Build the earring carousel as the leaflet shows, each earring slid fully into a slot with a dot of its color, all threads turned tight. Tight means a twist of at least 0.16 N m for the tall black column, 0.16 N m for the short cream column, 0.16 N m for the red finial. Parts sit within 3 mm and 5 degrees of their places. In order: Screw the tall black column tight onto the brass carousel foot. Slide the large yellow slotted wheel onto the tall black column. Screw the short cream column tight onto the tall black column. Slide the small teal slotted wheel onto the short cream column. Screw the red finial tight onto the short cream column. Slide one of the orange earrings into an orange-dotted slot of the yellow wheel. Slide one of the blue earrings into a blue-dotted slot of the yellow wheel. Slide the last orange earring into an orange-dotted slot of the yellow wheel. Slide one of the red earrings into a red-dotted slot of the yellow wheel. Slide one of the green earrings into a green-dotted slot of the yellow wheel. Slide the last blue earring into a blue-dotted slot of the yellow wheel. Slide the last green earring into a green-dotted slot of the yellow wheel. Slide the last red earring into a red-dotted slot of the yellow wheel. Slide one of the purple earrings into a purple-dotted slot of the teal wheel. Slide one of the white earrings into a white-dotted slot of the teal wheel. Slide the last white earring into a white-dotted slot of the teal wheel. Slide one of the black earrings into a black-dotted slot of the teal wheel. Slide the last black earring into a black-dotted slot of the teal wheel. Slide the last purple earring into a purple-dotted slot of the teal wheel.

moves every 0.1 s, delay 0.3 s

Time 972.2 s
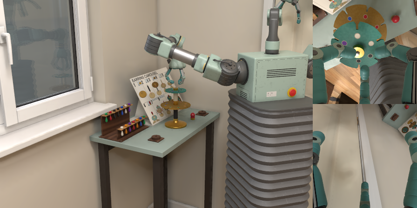C516 R662531744490591541416470545142t500418647i571541647m429541647e730511718 L530623772499600500553501585037t500527633i523487633m477486633e501559709

L537557536e522527553
L534565529501499499500e520534547
L530571520501494499500
L526573512501489499500
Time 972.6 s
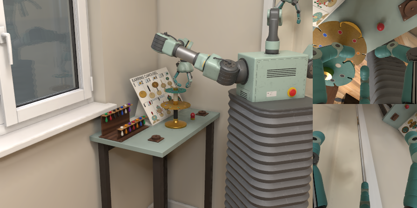C516 R663531745490591541416470545142t500418647i571541647m429541647e730511718 L543636787498600498558503581038t500528633i524486633m477486633e509563728

L519568503501485499500
L512558497502484499500
L506542493502486499500
L503527492502490499500
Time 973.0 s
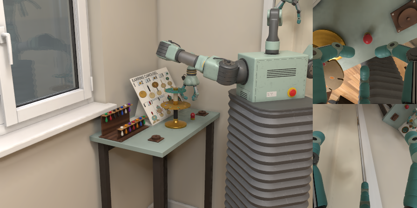C516 R663531745490591541416470545142t500418647i571541647m429541647e730511718 L551659792499600498551502586038t500528633i524486633m477486633e513576740

L501513494501494500500
hold
hold
hold
